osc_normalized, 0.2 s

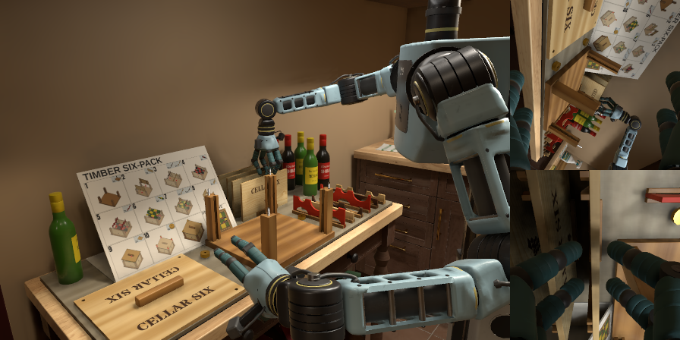R 512 -365 165, 0 0 -100, -87 50 0, 20, tips 19 -18 131, 19 18 131, -19 18 131, -19 -18 131. L 391 332 171, 61 -73 -32, 49 3 87, 112, tips 19 66 131, 19 -66 131, -19 -66 131, -19 66 131. Base. Camera 222 889 533, 25 -93 -27, -97 -25 -3

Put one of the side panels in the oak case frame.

[-0.002, -0.002, -0.070, 0.000, 0.000, 0.000, 0.65, 0.000, 0.000, 0.000, 0.000, 0.000, 0.000, 0.000, 0.000, 0.000, 0.000, 0.000, 0.000, 0.000, 0.000, 0.000, 0.000, 0.000, 0.000, -1.00, 0.000, 0.000, 0.000, 0.000, 0.000, 0.000, 0.000, 0.000, 0.000, 0.000, 0.000, 0.000, 0.000, 0.000, 0.000]
